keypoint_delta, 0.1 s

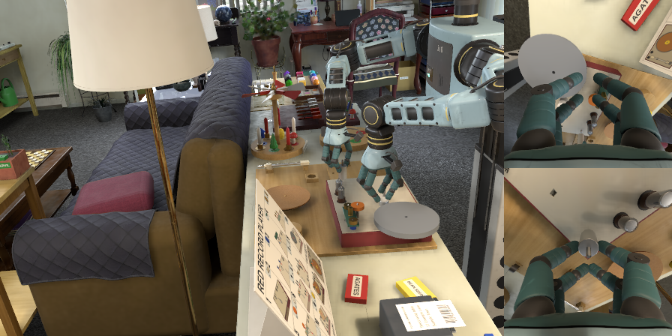R 213 646 1374, 1 100 0, -66 0 -76, 21, tips 19 -18 131, 19 19 131, -19 7 127, -19 -5 127. L 272 593 1073, 1 100 2, -97 1 -25, 14, tips 18 15 131, 19 -15 131, -19 -15 131, -19 14 131. Base. Camera 772, -4 42 91, 100 10 0

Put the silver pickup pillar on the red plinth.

R499502500491500489510500511t500513496i500481492m500492496r500508496 L500500500504500501496500498t500500500i500501499m500501499r500500500
